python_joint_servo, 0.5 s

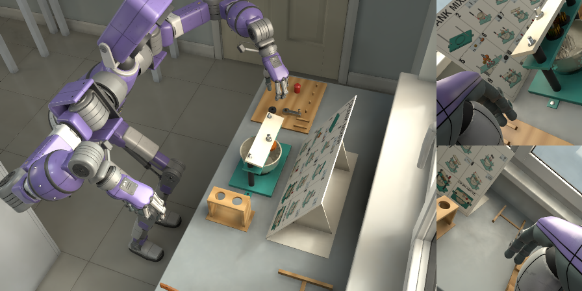R joints 148 99 -79 115 93 -86 12, 404 -429 253, 0 0 -100, 100 8 0, 68, tips 15 5 125, 24 88 126, 6 88 125, -10 40 66. L joints 119 68 -77 108 88 -61 5, 541 234 132, 0 -1 -100, -81 59 0, 41, tips 15 -18 125, 24 -74 126, 6 -75 125, -10 -40 66. Torso joints 307. Base. Camera 930 -969 1287, -31 59 -75, 92 38 -8
right.servo_j([2.577, 1.727, -1.383, 2.011, 1.631, -1.504, 0.214])
right.gripper.move(0.068)
right.move_thumb(0.015, 0.005, 0.125)
right.move_index(0.024, 0.088, 0.126)
right.move_middle(0.006, 0.088, 0.125)
right.move_ring(-0.010, 0.040, 0.066)
left.servo_j([2.070, 1.185, -1.343, 1.893, 1.535, -1.067, 0.082])
left.gripper.move(0.041)
left.move_thumb(0.015, -0.018, 0.125)
left.move_index(0.024, -0.074, 0.126)
left.move_middle(0.006, -0.075, 0.125)
left.move_ring(-0.010, -0.040, 0.066)
torso.move(0.307)
base.move(0.000, 0.000, 0.000)

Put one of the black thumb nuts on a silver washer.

right.move_ring(-0.010, 0.040, 0.065)
left.servo_j([1.929, 1.243, -1.415, 1.811, 1.648, -0.890, -0.274])
left.gripper.move(0.037)
left.move_thumb(0.015, -0.020, 0.125)
left.move_index(0.024, -0.073, 0.126)
left.move_middle(0.006, -0.073, 0.125)
left.move_ring(-0.010, -0.040, 0.067)
